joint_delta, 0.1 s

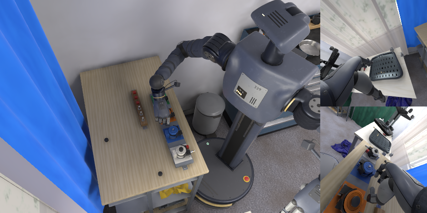R joints -21 48 8 126 73 -71 -44, 334 -271 84, 1 0 -100, 44 90 0, 19, tips 16 23 106, 17 70 107, 7 44 74, -10 40 66, -21 39 60. L joints 79 96 -47 134 90 -83 39, 379 360 400, 0 0 -100, -100 0 0, 96, tips 15 12 123, 21 -106 124, 4 -106 125, -13 -107 122, -28 -104 102. Torso joints 845. Base. Camera 809 235 1199, -38 -43 -82, -75 66 0

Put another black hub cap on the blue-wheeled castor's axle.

R627461382466428490567501t500500500i500500500m500500500r500500500l500500500 L501501500500501500500500 B500500500
